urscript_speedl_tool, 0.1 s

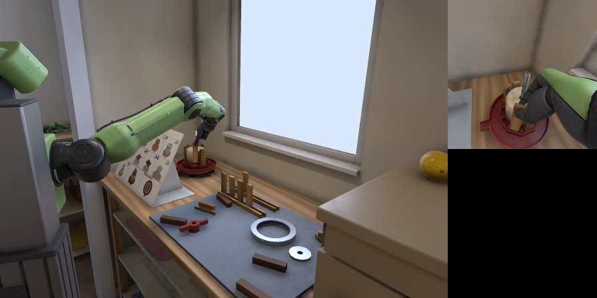R -131 365 1334, -43 90 2, 2 -1 100, 0, tips 16 38 124, 16 58 126, 7 45 63, -11 44 55. Camera 529, 0 28 96, 100 0 0

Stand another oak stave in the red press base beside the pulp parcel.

speedl(in_tool([-0.005, -0.002, 0.009, 0.00, 0.00, 0.00]), a=5)
rq_move(255)
set_thumb([0.000, 0.000, 0.000])
set_index([0.000, 0.000, 0.000])
set_middle([0.000, 0.000, 0.000])
set_ring([0.000, 0.000, 0.000])
